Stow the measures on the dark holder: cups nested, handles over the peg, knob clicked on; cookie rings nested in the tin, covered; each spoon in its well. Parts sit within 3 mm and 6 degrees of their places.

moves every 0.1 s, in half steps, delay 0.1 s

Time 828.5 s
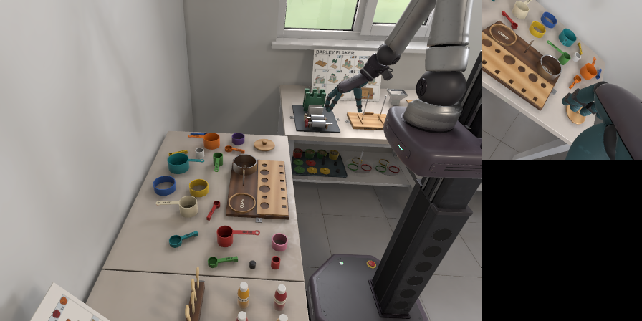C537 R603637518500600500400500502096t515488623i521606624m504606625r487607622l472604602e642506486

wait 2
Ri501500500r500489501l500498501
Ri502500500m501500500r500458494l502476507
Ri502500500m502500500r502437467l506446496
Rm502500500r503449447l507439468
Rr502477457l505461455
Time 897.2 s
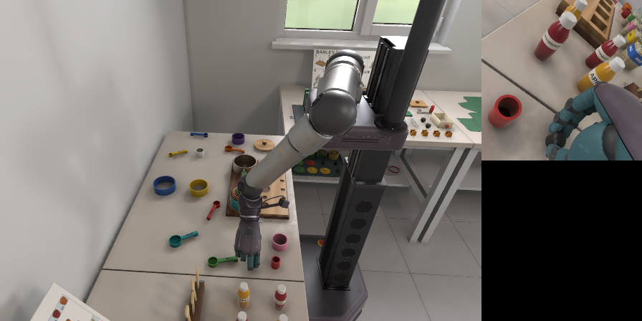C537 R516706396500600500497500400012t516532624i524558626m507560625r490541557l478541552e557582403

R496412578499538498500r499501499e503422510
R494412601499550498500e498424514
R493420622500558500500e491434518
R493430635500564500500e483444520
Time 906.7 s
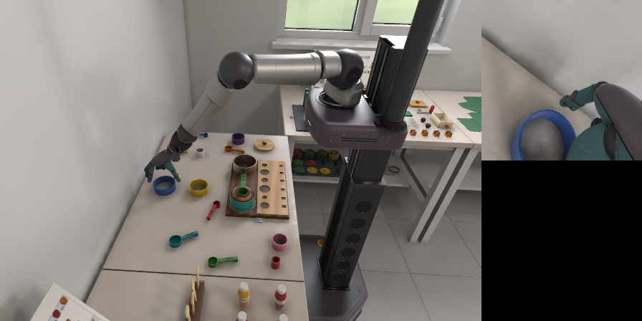C537 R430700485500600500400500503096t515488623i523602626m506606625r490540566l479539559e502579457

R504522503
R504524503t500504501i500499500m500495500
R503520501
R503514501t500504501
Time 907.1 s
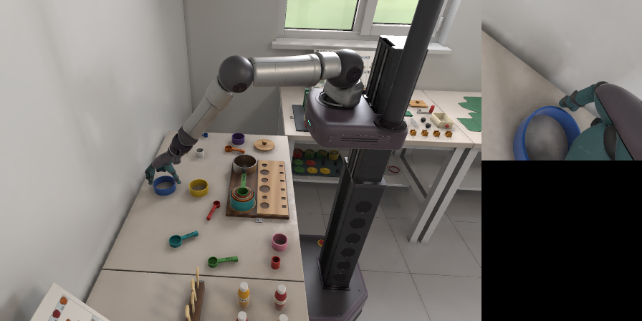C537 R430704485500600500400500503096t515490624i523599626m506604625r490540566l479539559e502582457

Rt500506501m500499500
Rt500510502i501501499m500497500r500500498l500501498
Rt500499500i501506498m500499500r500499500l501500500
Rt500498500i501507498m500494500l500500501
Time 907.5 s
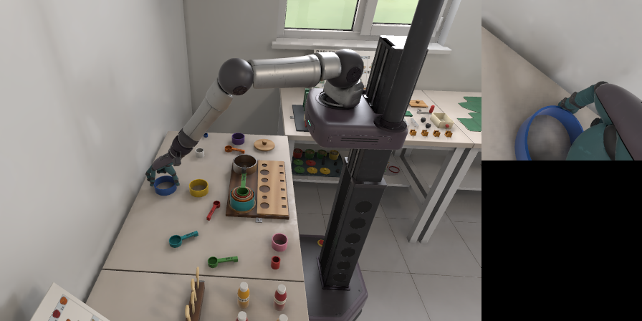C537 R430705485500600500400500503088t515496625i523597627m506600625r490540565l478539558e502584457

Rt500499500m500499500r500500501
Rt500507501i500502499m500498500r500501499l500500499
Rt500512502i500498501m500497501r500500497l501500497
Rt500507499i500493499m500495500r500500501l501500500
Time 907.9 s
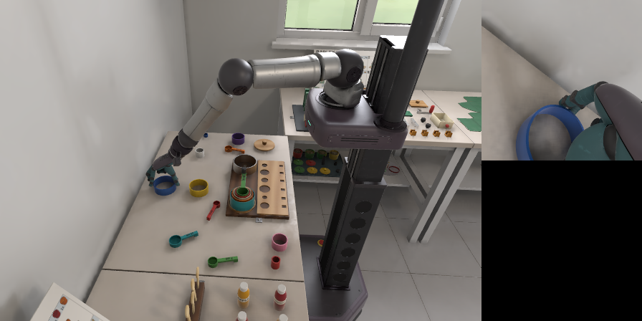C537 R430705485500600500400500503089t515495625i524601626m506598625r490540566l478539560e502584457

Rt500496499i500504499m500499500r500500501l500500501
Rt500501500i500503499m500497500l500500501
Rt500508502i500501501m500496500r500500497l500500498
R504496503t500512502i500495501m500494500
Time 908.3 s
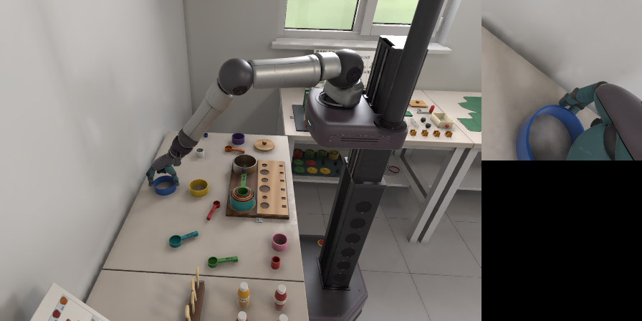C537 R430705485500600500400500503087t515497625i524601626m506596625r490540566l479539559e502584457

R506480504r500500497l501500497
R512460507i500496501m500491500r500500497
R531436514i500498501l501501498
R555420522r500500497l500501498e519432471
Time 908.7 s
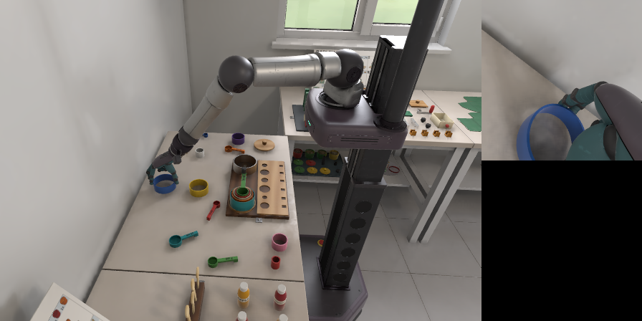C537 R431702486500600500400500503083t515499626i524598627m506596625r490540562l479539556e502582457

R583416533t499509501l500500498e526426463
R607420541r500501497l500500498
R625432550
R636444554r500501498l500501498
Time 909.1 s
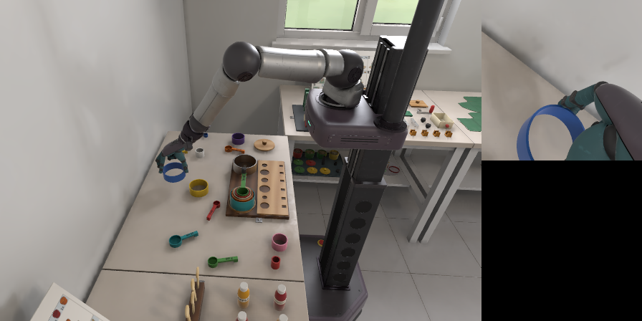C537 R443690490500600500400500503083t515499626i524598627m506596625r490540559l479540553e506571452

R642458557e517468480
R644468558e511484486
R646478557r499501499l500501499e504500494
R647488559e495512503
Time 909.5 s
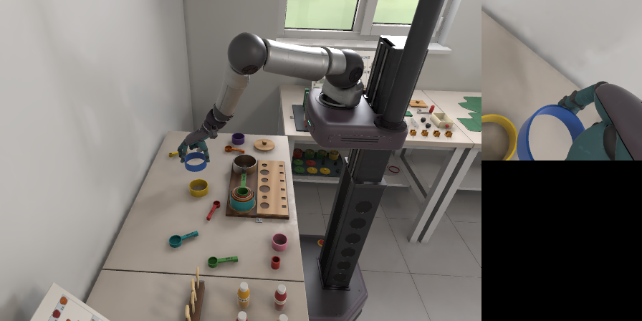C537 R463684498500600500400500503083t515499626i524598627m506596625r490541557l478541552e509565448

R647496559e486526513
R647504559t500509501r500502499e478540524
R647510559e471554536
R644516558e466566548
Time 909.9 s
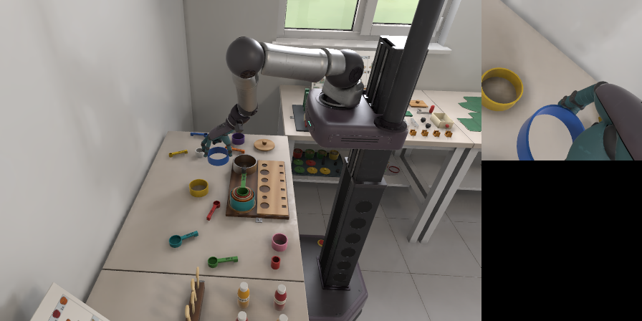C537 R485683507500600500400500503083t515499626i524598627m506596625r490543556l478542551e508568449

R633522553e466576553
R616530546
R586534534
R558536523
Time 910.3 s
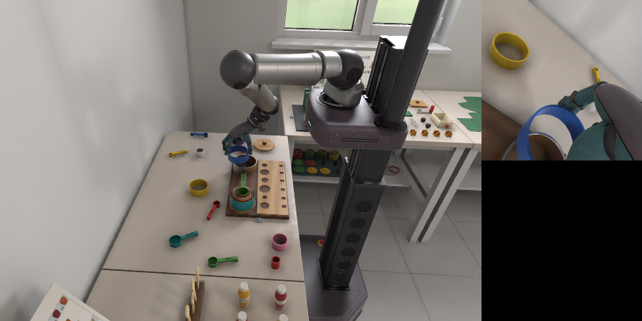C537 R505687515500600500400500503083t515499625i524598627m506596626r490543556l478542551e503578456

R533528513
hold
hold
hold
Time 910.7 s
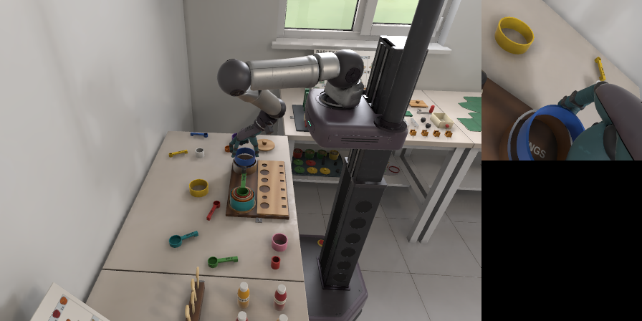C537 R510691517500600500400500503083t515499625i524598627m506596626r490543556l478542551e500586462

hold
R501500497
R500502496
R500508496
R501516497
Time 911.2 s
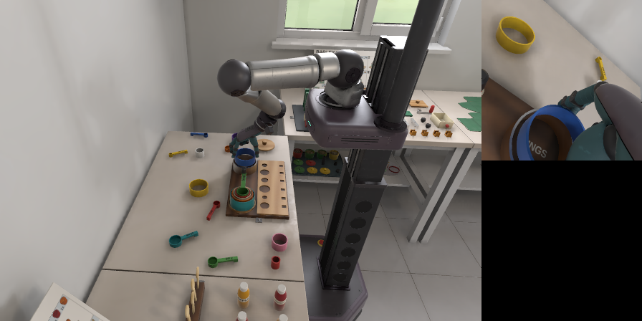C537 R510691516500600500400500503083t515499625i524598627m506596626r490543556l478542551e500586462

R502522499
R502524499
R503520501
R503514501t501507501i499498500m501494500
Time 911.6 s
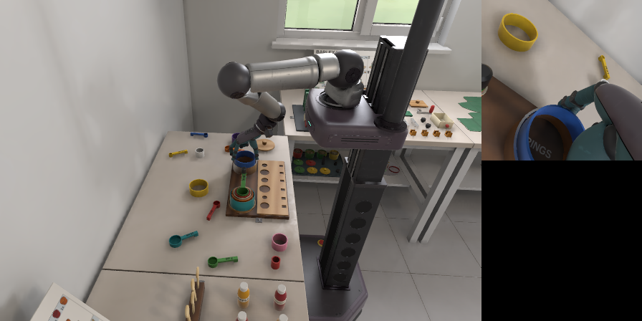C537 R510694516500600500400500503083t515499625i524598627m506596626r490543556l478542551e500588462

R503508501t500502500i500499500m500498500
R501504502t500499500i500501500m500501500
Rt500501500m500501500
hold
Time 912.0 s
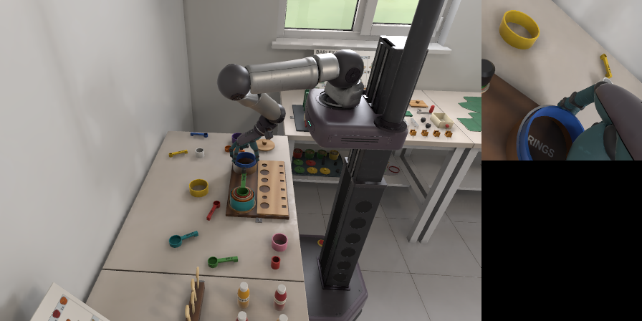C537 R510696516500600500400500503086t515496625i524597627m506596626r490543556l478542551e500590462

hold
hold
R503498501t500500501i500502500m500501500
Rm500502500
R503496501
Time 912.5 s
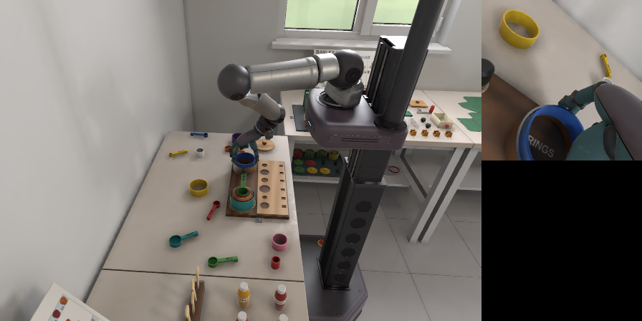C537 R510696516500600500400500503087t515496625i524599626m506598626r490543556l478542551e500590462

Rt500499500i500499500m500504500r500499502l500499501
Rt500496499i499500500r500498504l500499504
Rt500496499i500501500r500497505l500499503
Rt500496499i500503499r500499506l501499505
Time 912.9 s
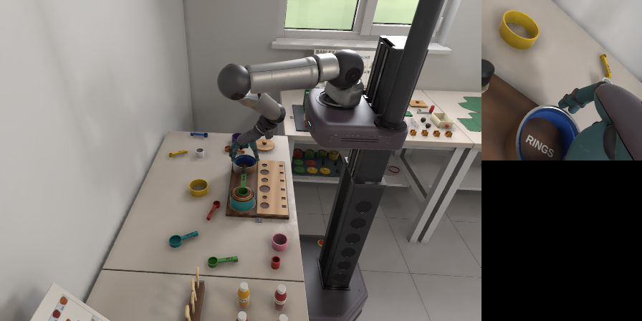C537 R510696516500600500400500503091t515495625i524599626m506601626r490542559l478540553e500590462

Rr500500504
Rr500501503l500500503
Rr500500502l500500502
R500496500t500498499i500506498m500503499r500500502
R499480498e502484486
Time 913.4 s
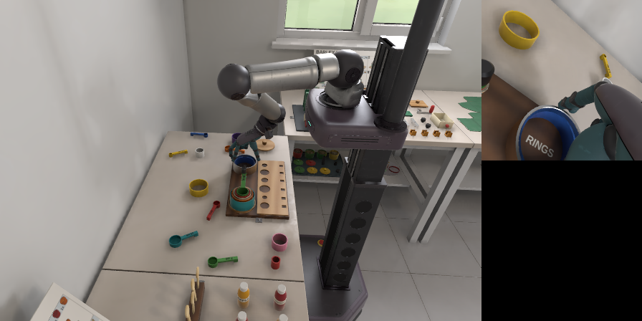C537 R510696516500600500400500503093t515492624i523598627m506602626r490541564l478540558e500590462

R493460495t500505500i500501499m500495500r500499501l501499501e506464477
R476436483i500500499m500494500e513428458
R457418467e525396446
R430418448i501503498m500498500e540378431
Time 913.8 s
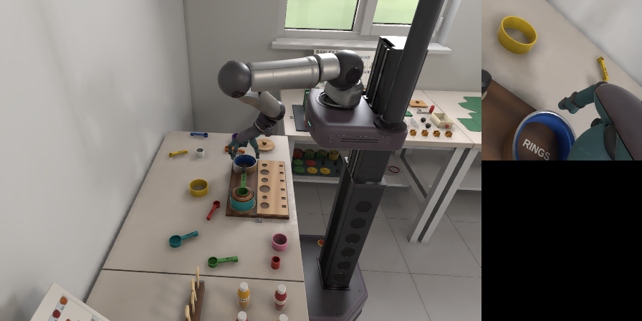C537 R510693516500600500400500503091t515494624i523597627m506601625r490540566l479539559e501586460

R408428431i501504498e554376420
R391450418i501504498e561392419
R381472411t500503501i500507498m500498500e559416429
R377496409t500500501i500501499m501500500e549448440
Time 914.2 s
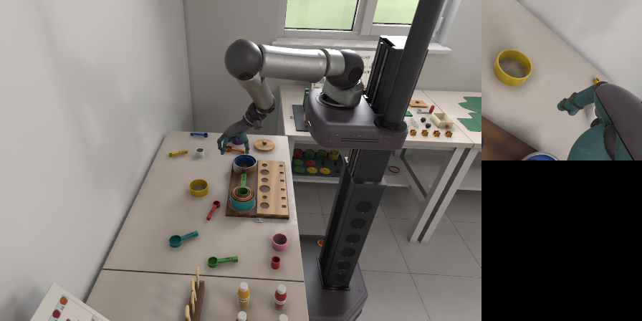C537 R499681508500600500400500503085t515496624i523595627m506597625r490540566l479539559e508568449

R377520409t500499500i500503498
R383544412i500501499m500501500
R391566420i500503498
R412584434i501504498e495568476
